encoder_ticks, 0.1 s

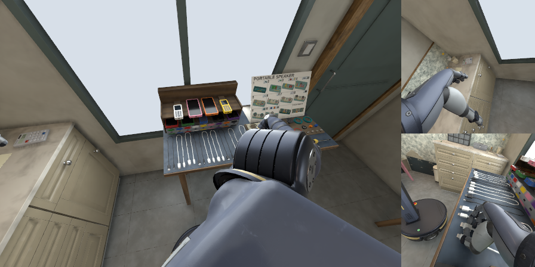R joints 149 132 -144 53 98 -96 -93, 144 -575 0, -25 34 -91, 76 65 4, 4, tips 20 33 106, 19 60 108, 6 43 71, -10 40 64, -21 39 58. L joints 84 15 -50 88 46 -108 51, 607 61 454, 0 0 -100, -100 0 0, 96, tips 15 12 123, 21 -106 124, 4 -106 125, -13 -107 122, -28 -104 102. Torso joints 843. Base. Head -53 50. Camera 97 -60 691, 39 -51 -76, -79 -61 0
3747,3555,414,2653,3162,955,990,4,20,33,106,19,60,108,6,43,71,-10,40,64,-21,39,58,3004,2222,1474,3052,2566,820,2624,96,15,12,123,21,-106,124,4,-106,125,-13,-107,122,-28,-104,102,843,0,0,2048,1450,2614

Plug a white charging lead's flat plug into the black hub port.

3787,3539,390,2600,3156,948,969,0,18,34,105,19,56,107,6,43,68,-10,40,61,-21,39,56,3006,2218,1472,3046,2564,822,2623,96,15,12,123,21,-106,124,4,-106,125,-13,-107,122,-28,-104,102,843,0,0,2048,1450,2614
